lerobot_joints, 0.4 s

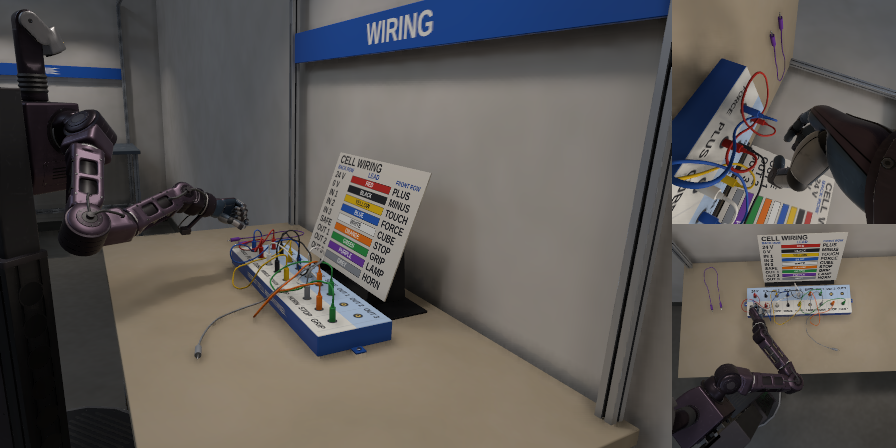R joints -50 30 44 137 12 -41 -31, 288 -474 134, 32 -82 -47, 93 35 1, 12, tips 14 22 90, 14 57 91, 6 36 62, -8 34 55, -18 33 50. Torso joints 691. Base. Camera -818 -1207 481, 89 38 -25, 40 -92 3
{"j1.pos": -49.9, "j2.pos": 30.1, "j3.pos": 43.8, "j4.pos": 136.8, "j5.pos": 12.4, "j6.pos": -41.1, "j7.pos": -30.9, "grip.pos": 15, "thumb_x.pos": 14.3, "thumb_y.pos": 21.8, "thumb_z.pos": 90.3, "index_x.pos": 14.3, "index_y.pos": 57.3, "index_z.pos": 91.2, "middle_x.pos": 5.6, "middle_y.pos": 36.2, "middle_z.pos": 62.2, "ring_x.pos": -8.3, "ring_y.pos": 34.2, "ring_z.pos": 55.0, "little_x.pos": -18.1, "little_y.pos": 33.2, "little_z.pos": 49.6, "t1.pos": 691.1, "forward.pos": 0.0, "left.pos": 0.0, "turn_left.pos": 0.0}

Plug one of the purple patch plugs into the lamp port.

{"j1.pos": -56.0, "j2.pos": 25.7, "j3.pos": 45.1, "j4.pos": 133.1, "j5.pos": 25.1, "j6.pos": -16.2, "j7.pos": -25.7, "grip.pos": 16, "thumb_x.pos": 14.4, "thumb_y.pos": 21.2, "thumb_z.pos": 90.1, "index_x.pos": 14.5, "index_y.pos": 57.5, "index_z.pos": 91.3, "middle_x.pos": 5.6, "middle_y.pos": 36.2, "middle_z.pos": 62.3, "ring_x.pos": -8.3, "ring_y.pos": 34.2, "ring_z.pos": 55.1, "little_x.pos": -17.9, "little_y.pos": 33.2, "little_z.pos": 49.5, "t1.pos": 691.1, "forward.pos": -0.1, "left.pos": 0.1, "turn_left.pos": 0.0}
